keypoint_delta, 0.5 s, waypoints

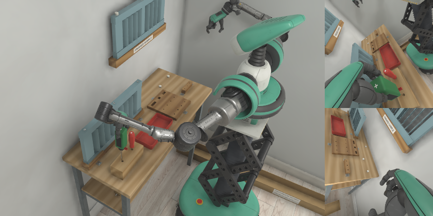R 388 975 1801, 0 100 1, -96 0 -26, 41, tips 16 9 116, 15 85 118, 6 43 74, -9 40 66, -21 39 59. L -123 1011 934, -2 100 -3, -39 -4 -92, 36, tips 13 -24 128, 26 -75 127, 4 -76 127, -10 -40 66, -22 -40 59. Base. Camera 1291, 4 68 74, 100 -6 0

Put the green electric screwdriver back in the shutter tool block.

R501500502495501495504500498t500501500m500500500r500500500l500500500 L501513500506500515494499486t502471493i498515497m500514496r500500500l500500500 B500500500
